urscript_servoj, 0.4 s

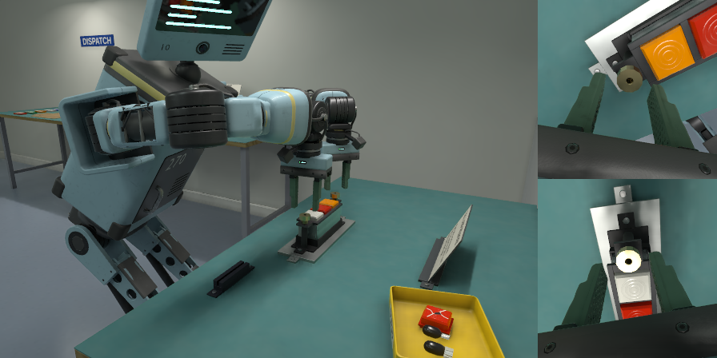R joints 133 33 -99 104 99 -86 169, 497 -131 125, 0 -1 -100, -99 15 0, 42. L joints 122 19 -85 87 90 -94 -169, 545 62 121, 1 0 -100, -84 -55 -1, 42. Torso joints 339. Base. Camera 668 -997 442, -28 92 -28, 96 29 0
servoj([2.3241, 0.5749, -1.7251, 1.8233, 1.7196, -1.4965, 2.9471]) # right
rq_move(157) # right
servoj([2.1286, 0.3369, -1.4917, 1.5194, 1.5639, -1.6481, -2.9530]) # left
rq_move(157) # left
set_torso([0.339])
set_base([0.000, 0.000, 0.0000])

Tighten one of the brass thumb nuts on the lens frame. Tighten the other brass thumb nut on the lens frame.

servoj([2.4484, 0.7105, -1.6334, 1.8649, 1.8442, -1.6545, 2.2623]) # right
servoj([2.2282, 0.4277, -1.4562, 1.5062, 1.6461, -1.7319, -2.5148]) # left
set_torso([0.338])
